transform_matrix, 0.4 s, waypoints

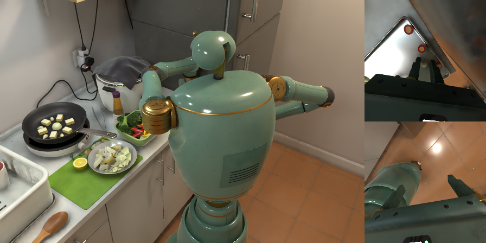R 182 -321 711, 0 0 -100, 0 -100 0, 110. L 510 -96 879, -1 0 -100, -33 -95 0, 24. Base. Camera -798 551 1869, 71 -33 -61, -41 -91 1
right matrix: 1.000 -0.001 -0.001 0.182 -0.001 -1.000 0.000 -0.321 -0.001 0.000 -1.000 0.711; gripper: 0.110
left matrix: 0.946 -0.326 -0.006 0.510 -0.325 -0.946 0.004 -0.096 -0.007 -0.002 -1.000 0.879; gripper: 0.024
base: 0.000 0.000 0.000

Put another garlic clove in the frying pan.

right matrix: 1.000 -0.001 0.000 0.182 -0.001 -1.000 0.000 -0.320 0.000 0.000 -1.000 0.711
left matrix: 0.946 -0.325 -0.005 0.510 -0.325 -0.946 0.004 -0.096 -0.006 -0.003 -1.000 0.878; gripper: 0.011
base: 0.000 0.000 -0.001
